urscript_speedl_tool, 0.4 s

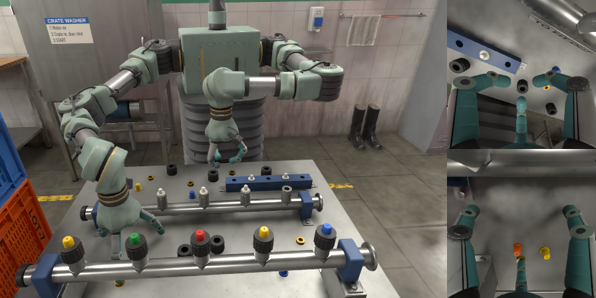R -235 525 477, 0 100 5, 89 3 -45, 142, tips 0 -83 146, 71 41 147, -74 42 146. L -9 450 720, 1 100 -1, -53 -1 -85, 40, tips 0 28 132, 24 -14 133, -24 -14 133. Base. Camera 549, -1 49 87, 100 1 0

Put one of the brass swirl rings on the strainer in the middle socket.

speedl(in_tool([0.044, 0.009, 0.001, 0.00, 0.00, 0.00]), a=5) # right
rq_move(0) # right
set_thumb([0.000, 0.000, 0.000]) # right
set_index([0.000, 0.000, 0.000]) # right
set_middle([0.003, -0.001, 0.001]) # right
speedl(in_tool([-0.033, -0.142, 0.111, 0.00, -0.02, 0.08]), a=5) # left
rq_move(183) # left
set_thumb([0.000, 0.000, 0.000]) # left
set_index([0.000, 0.000, 0.000]) # left
set_middle([0.000, 0.000, 0.000]) # left
set_base([0.000, 0.000, 0.000])
